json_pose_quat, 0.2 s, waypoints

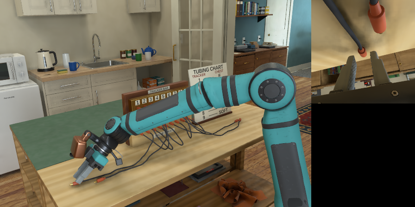R 787 -258 26, 70 25 -67, -33 94 0, 26. Base. Camera 610 638 568, -13 -95 -30, -99 14 -4
{"arm": {"position": [0.787, -0.258, 0.026], "rotation": [0.402, -0.154, 0.900, 0.069], "gripper": 0.026}, "base": [0.000, 0.000, 0.000]}

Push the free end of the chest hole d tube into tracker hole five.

{"arm": {"position": [0.790, -0.256, 0.016], "rotation": [0.403, -0.153, 0.900, 0.066]}}
